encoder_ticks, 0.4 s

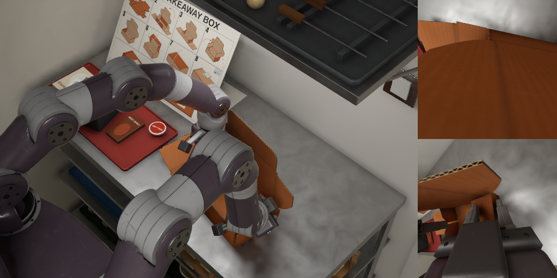R joints -5 36 38 96 -19 -32 42, 533 -108 79, 62 23 -75, -15 -90 -40, 41. L joints -11 56 23 58 1 50 1, 536 97 67, -10 1 -100, -16 -99 1, 0. Torso joints 807. Base. Camera -163 -623 1311, 46 47 -75, 71 -70 0
1988,2463,2480,3140,1837,1679,2523,41,1928,2680,2304,2703,2056,2617,2055,0,807,0,0,2048

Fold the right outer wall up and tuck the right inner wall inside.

1897,2494,2463,3095,2242,1776,2131,34,1928,2694,2305,2696,2055,2612,2056,0,806,0,0,2048
